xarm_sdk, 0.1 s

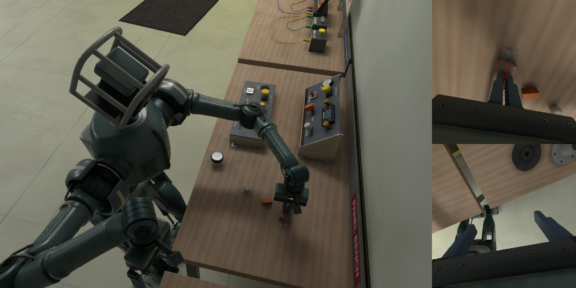R 328 -348 324, 1 0 -100, 0 -100 0, 110. L 574 107 46, 0 0 -100, -98 -18 0, 6. Base. Camera 595 -599 1107, -27 62 -73, 92 40 0
right.set_servo_cartesian([327.8, -348.1, 323.8, 179.8, -0.4, 0.0])
right.set_gripper_position(850)
left.set_servo_cartesian([573.6, 107.5, 46.0, 179.8, 0.2, -79.8])
left.set_gripper_position(45)
base.move(0.0, 0.0, 0.0)

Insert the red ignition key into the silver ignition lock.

left.set_servo_cartesian([573.2, 108.7, 69.9, 179.9, 0.1, -79.8])
left.set_gripper_position(0)
